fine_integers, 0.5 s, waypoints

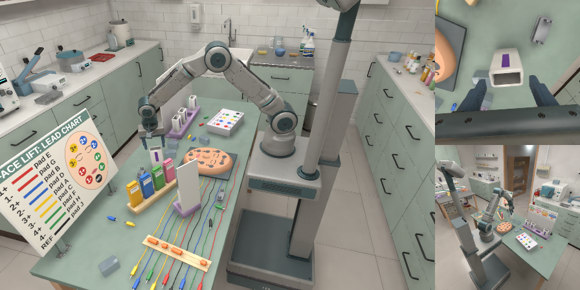R 618 140 122, 8 -15 -98, 87 48 0, 70. Base. Camera 61 1022 831, 22 -78 -58, -96 -27 -1
61849,14040,12159,15170,25741,-1374,7044,0,0,0

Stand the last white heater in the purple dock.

61849,14040,8159,15193,25698,-1327,7058,-46,-2,2
